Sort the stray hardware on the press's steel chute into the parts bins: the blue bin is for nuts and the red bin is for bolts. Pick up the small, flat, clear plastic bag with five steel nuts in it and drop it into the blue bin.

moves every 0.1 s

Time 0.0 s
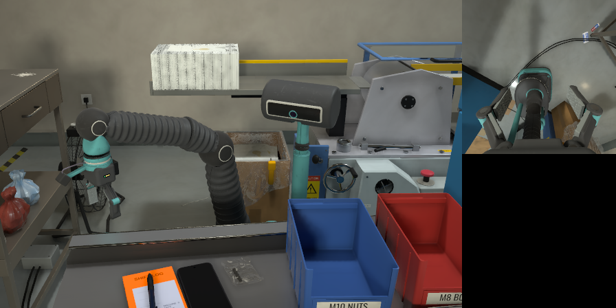C523 R420647507500600500429500570096e491627561

hold
R500498500
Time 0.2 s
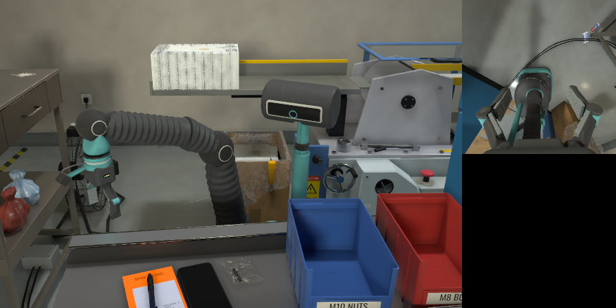C523 R420647507500600500429500570096e491627561

R500492500e500492500
R500484500e500483500
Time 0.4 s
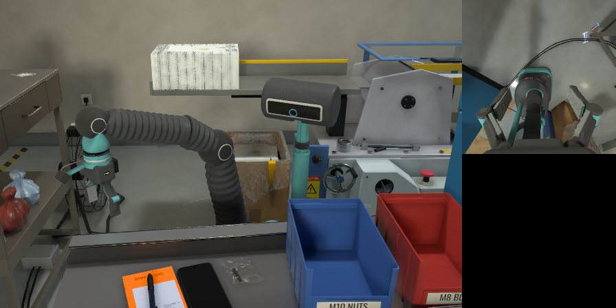C523 R420646507500600500429500570096e490626560

R500477500e500478500
R500473500e498479499
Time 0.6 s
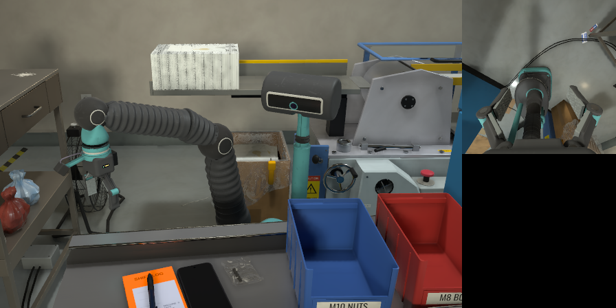C523 R420639507500600500429500570096e490621560

R500476500e499479499
R500479500e500479500
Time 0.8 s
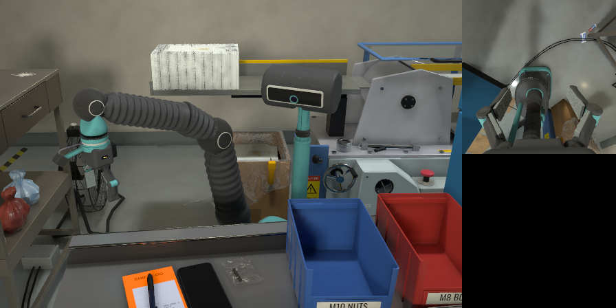C523 R420634507500600500429500570096e490616560

R500479500e500479500
R500479500e500479500
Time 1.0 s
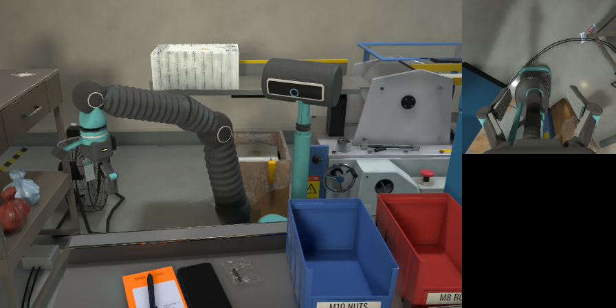C523 R420629507500600500429500570096e490612560

R500479500e500479500
R500479500e500479500
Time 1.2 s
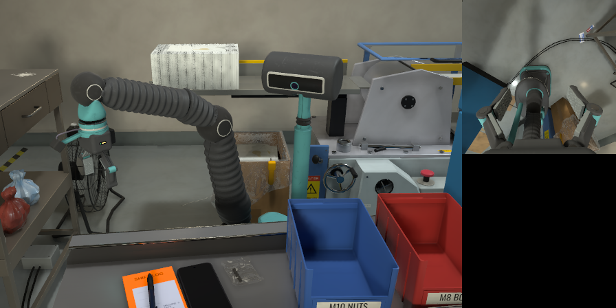C523 R420625507500600500429500570096e490607560

R500483500e502479501
R500490500e503482502
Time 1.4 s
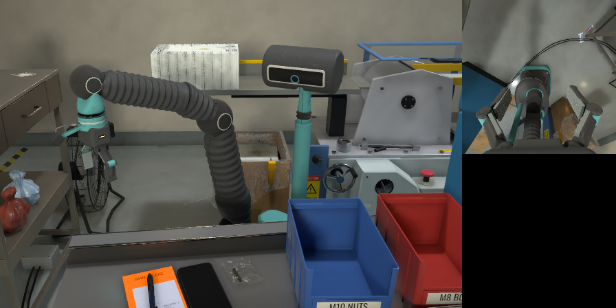C523 R420622507500600500429500570096e490603560

hold
hold
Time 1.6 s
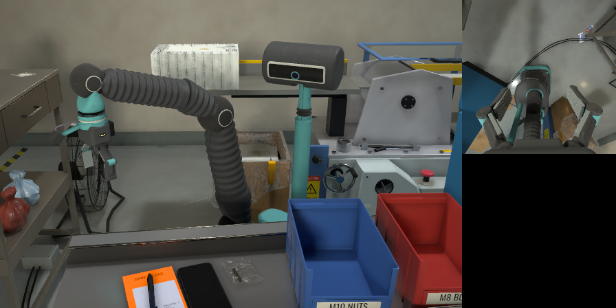C523 R420621507500600500429500570096e491600561

hold
hold
hold
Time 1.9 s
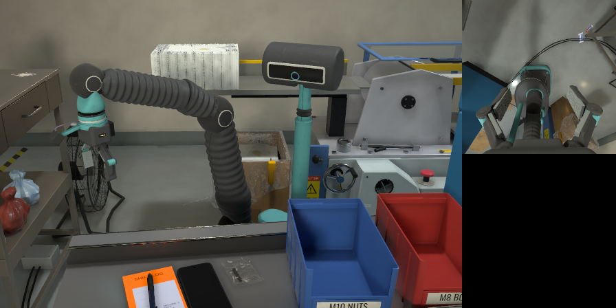C523 R420621507500600500429500570096e491601561

R511500492500496500472
R523500483500492500500
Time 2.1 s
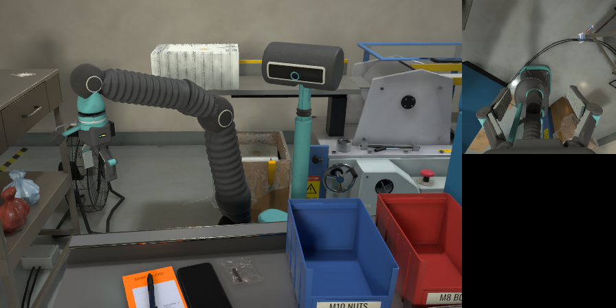C523 R422621505500600500427500569096e491600561

R532500475500488500500
R536500472500486500500
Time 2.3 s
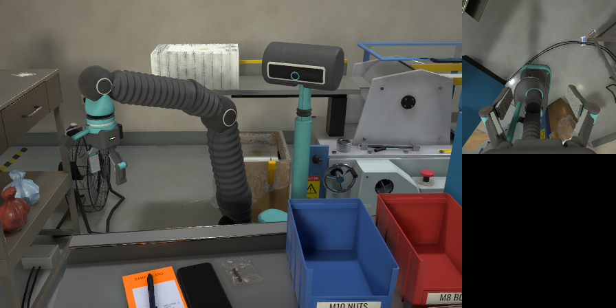C523 R428621500500600501422500562086e494600561

R539500470499486500500
R540501469499486500500
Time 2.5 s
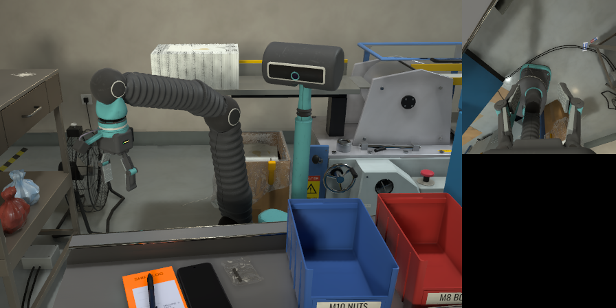C523 R437621494499600500415499553068e496600561

R540501469500486499500
R540501469500485499500
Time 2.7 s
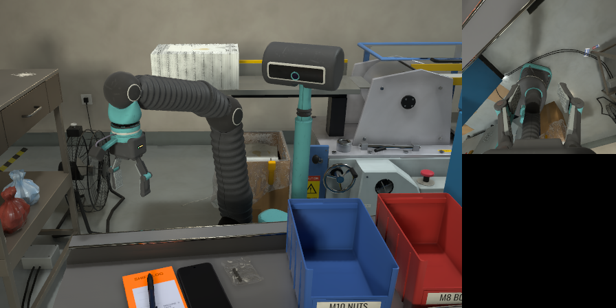C523 R446622487499600500410499544068e497600560

R539501469500485499500
R540501469499485499500
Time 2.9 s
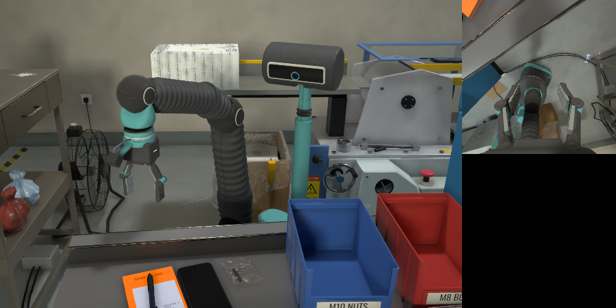C523 R452622482499600501407499536068e498600558

R540501469499486499500
R540500469500486499500
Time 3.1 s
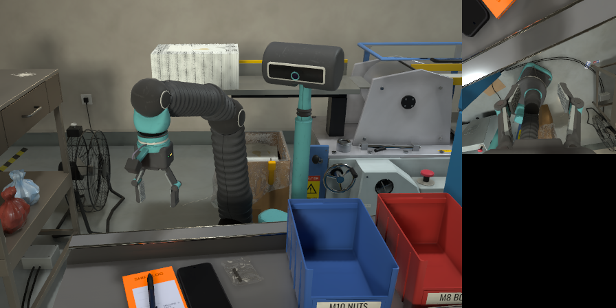C523 R463622474500600500403499523068e498600556

R539501469500485499500
R539501469499485500500
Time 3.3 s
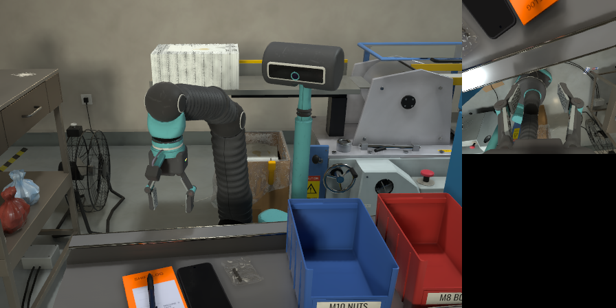C523 R469622468500600501401500515068e499601551

R540501469499486500500
R540501469500486499500
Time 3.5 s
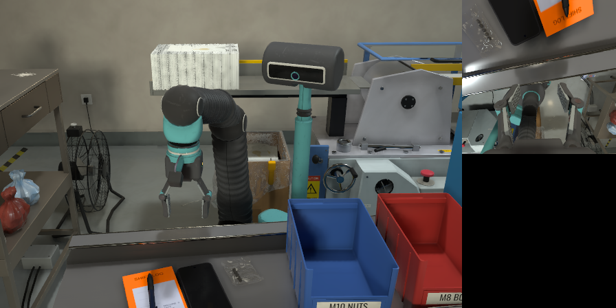C523 R480622460499600500400499502068e500602547

R539502469500485499500
R539503469500485499500
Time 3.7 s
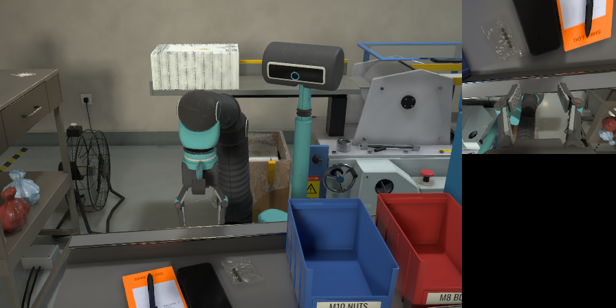C523 R489623453499600500400499490068e501604540

R537509471500485499500
R532515475499485499500
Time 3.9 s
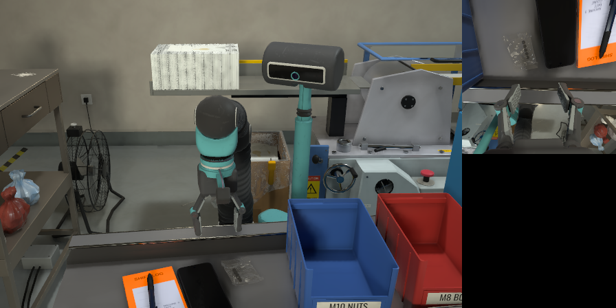C523 R495624448500600501402500482068e503606534

R525517481499487500500
R517515487500490500500
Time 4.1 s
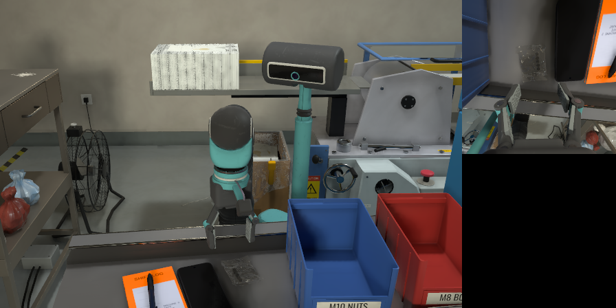C523 R503628442499600500405499469068e505607531

R509509493
hold
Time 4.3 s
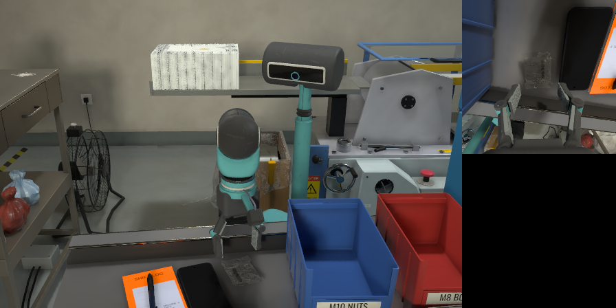C523 R505630441499600501406500465068e505608530

hold
R500500500
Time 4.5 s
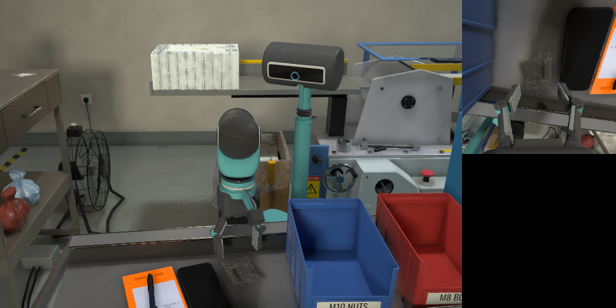C523 R505630441500600500406500465068e505608530

R500502501
R499509504500499500500
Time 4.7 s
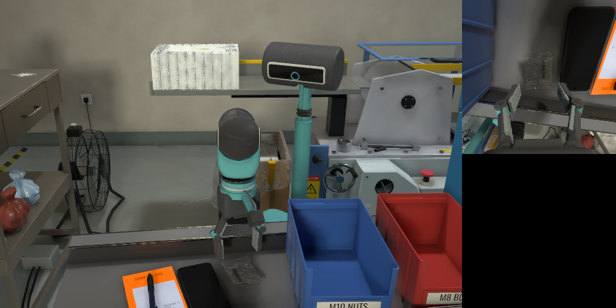C523 R505631441500600500406500465068e505607530

R498516508500498500500
R499520507
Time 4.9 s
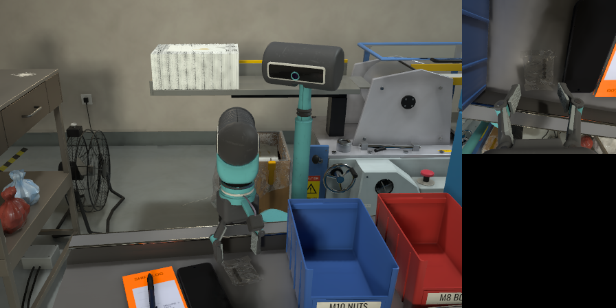C523 R505636443500600500407500464068e505606534

R499520503
R500516501
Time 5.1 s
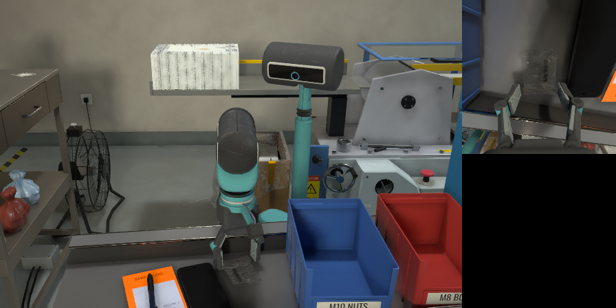C523 R505640443500600501407500464068e505605536

R500511500
R500505500
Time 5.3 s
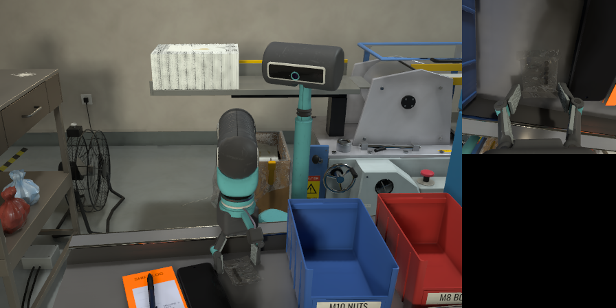C523 R505641443500600500407500464068e505605537

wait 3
R500501500500500500490
R500499500500500500490
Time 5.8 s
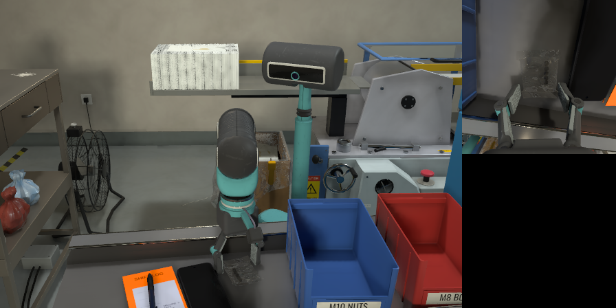C523 R505641443500600500407500464068e505605537

R500498500500500500490
hold
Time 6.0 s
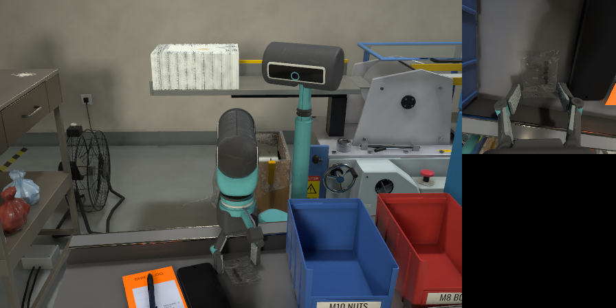C523 R505641443500600500407500464066e505605537

hold
R499498500500500500460
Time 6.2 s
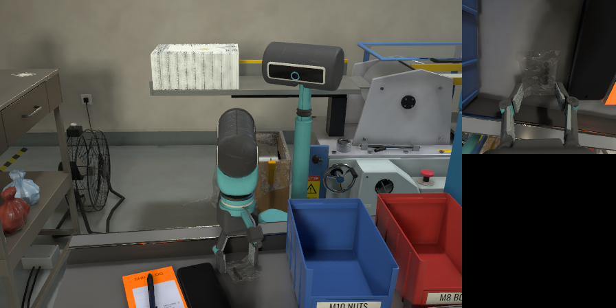C523 R505641443500600500407500464056e505605537

R499499500500500500490
R500499500500500500490
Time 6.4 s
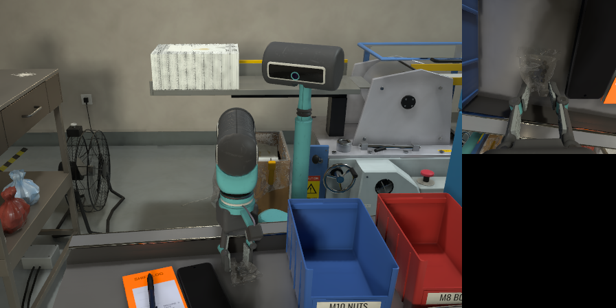C523 R505640443500600500407500464026e505605537

R500501500500500500490
R500501500500500500490
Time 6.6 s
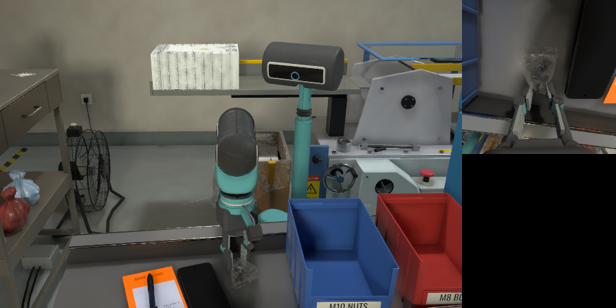C523 R505640443500600500407500464023e505605537

R500501500500500500490
R500499500500500500491
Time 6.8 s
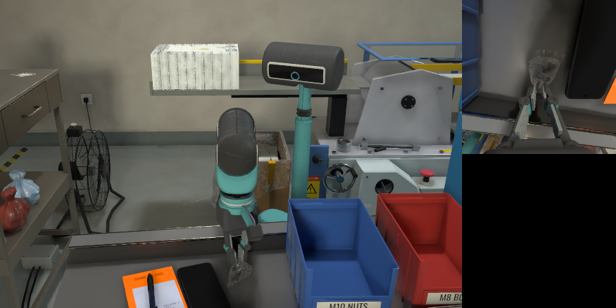C523 R505640443500600500407500464011e505605537

R500494500499500500495
R501487500499500500495
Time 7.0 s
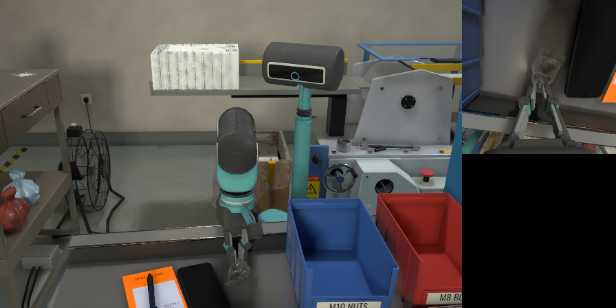C523 R505638443500600499407500464012e505605537

R501478500498500500494
R502471499498500500500
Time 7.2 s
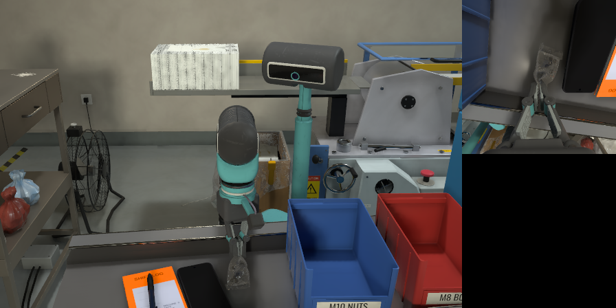C523 R505635443500600498407499464002e505605536

R502469499498500500500
R502473499498500500500
